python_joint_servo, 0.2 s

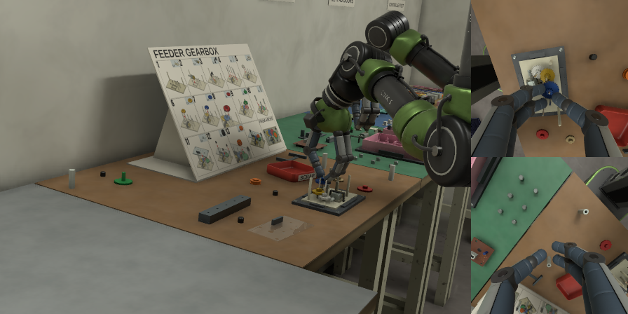R joints 4 -12 132 -25 -88 -145, 404 -289 117, -1 0 -100, -71 70 0, 8, tips 0 -13 145, 12 12 147, -12 12 147. L joints -42 -10 120 -17 -77 -153, 365 -2 57, -5 1 -100, 97 -24 -5, 8, tips 0 12 144, 12 -15 147, -12 -10 145. Torso joints 618. Base. Camera -87 1169 391, 48 -84 -25, -86 -51 9
right.servo_j([0.062, -0.214, 2.299, -0.440, -1.530, -2.534])
right.gripper.move(0.008)
right.move_thumb(0.000, -0.013, 0.145)
right.move_index(0.012, 0.012, 0.147)
right.move_middle(-0.012, 0.012, 0.147)
left.servo_j([-0.740, -0.175, 2.090, -0.297, -1.337, -2.662])
left.gripper.move(0.008)
left.move_thumb(0.000, 0.012, 0.144)
left.move_index(0.012, -0.015, 0.147)
left.move_middle(-0.012, -0.010, 0.145)
torso.move(0.618)
base.move(0.000, 0.000, 0.000)

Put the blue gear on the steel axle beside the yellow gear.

right.move_index(0.012, 0.012, 0.146)
right.move_middle(-0.012, 0.011, 0.146)
left.servo_j([-0.739, -0.182, 2.062, -0.299, -1.303, -2.653])
left.gripper.move(0.000)
left.move_thumb(0.000, 0.010, 0.143)
left.move_index(0.012, -0.010, 0.145)
left.move_middle(-0.012, -0.009, 0.145)
